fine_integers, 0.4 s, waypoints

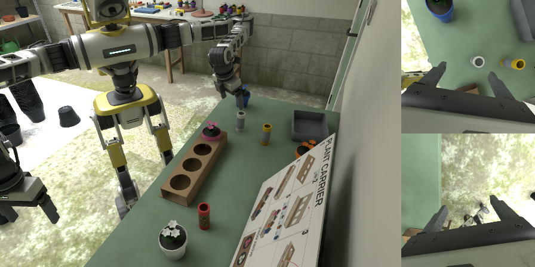R 549 -352 138, 0 0 -100, -50 -87 0, 96. L 326 350 139, -5 30 -95, 99 14 0, 96. Base. Camera 1060 -135 664, -71 33 -62, 45 89 -3
54878,-35237,13791,-30323,8105,-40,9600,32623,34952,13943,-18941,-21805,-2961,9601,0,0,0

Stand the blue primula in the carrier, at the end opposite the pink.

54924,-35040,13774,-30334,8023,-59,9600,32444,35042,13943,-18938,-21870,-2935,9601,3139,308,2038
